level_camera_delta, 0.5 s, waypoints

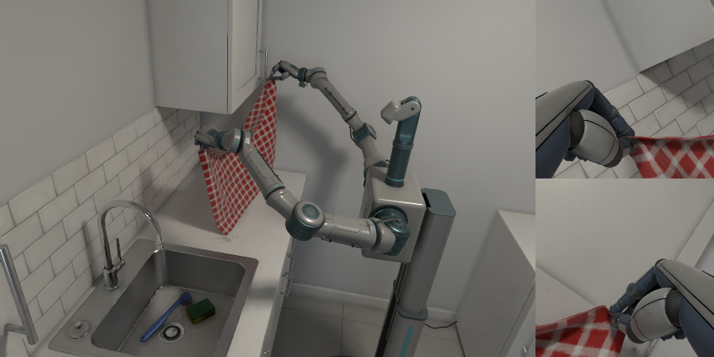R 38 408 1780, -75 56 34, -52 -83 23, 0, tips 17 42 123, 26 48 119, 7 49 124, -8 28 65, -17 31 56. L -203 559 1304, -36 77 53, 70 60 -39, 0, tips 14 -39 123, 18 -50 120, 6 -50 124, -8 -29 64, -17 -31 56. Camera 1881, 2 47 88, 100 -5 0

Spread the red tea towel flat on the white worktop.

R473568556497514495500t503532482i493489495m497484490r500500499l501500501 L479424486500495530501t506467482i502513495m498516490r500500499l501501501
